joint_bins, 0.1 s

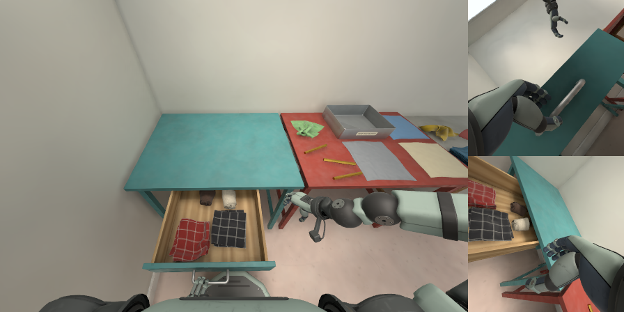R joints 148 60 6 143 17 23 -70, 363 -220 940, 1 0 -100, 85 53 1, 60, tips 13 3 105, 18 75 105, 3 76 106, -10 76 103. L joints -28 28 102 75 -80 -35 -142, 157 113 718, 74 -25 -62, -59 20 -78, 36, tips 12 -15 104, 18 -63 106, 3 -64 105, -10 -64 102. Torso joints 770. Base. Head 0 48. Camera 130 -1 1502, 67 0 -74, 0 -100 0

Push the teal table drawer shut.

128 128 128 128 128 128 128 190 128 128 128 128 128 128 128 128 128 128 128 128 128 126 133 127 134 126 127 115 128 128 128 128 128 128 128 128 128 128 128 128 128 128 128 128 128 128
